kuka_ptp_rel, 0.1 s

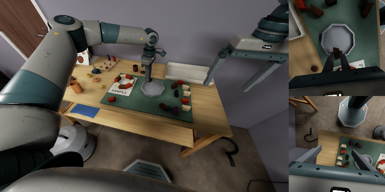R joints 120 49 -91 120 -63 98 -107, 467 -235 266, 0 0 -100, 0 100 0, 128. L joints 104 22 -107 84 -75 80 -41, 671 102 87, -1 1 -100, -98 18 1, 23. Torso joints 647. Camera 132 15 519, 64 14 -75, 21 -98 0

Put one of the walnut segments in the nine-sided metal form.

R: PTP_REL {A1 -0.01, A2 0.00, A3 -0.01, A4 0.07, A5 -0.02, A6 -0.03, A7 0.05}
L: PTP_REL {A1 -0.28, A2 -1.02, A3 -0.40, A4 -1.80, A5 0.26, A6 -0.43, A7 2.68}
L: GRIP(0.0)
